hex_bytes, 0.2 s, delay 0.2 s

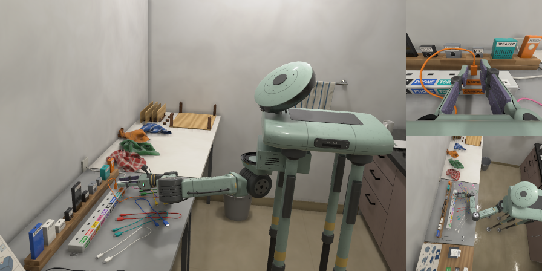R -357 849 1789, -97 19 13, 13 0 99, 25. Base. Camera 1734, 1 31 95, 100 -4 0

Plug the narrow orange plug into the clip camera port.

8F083667A83E63E7E9CAD800800800
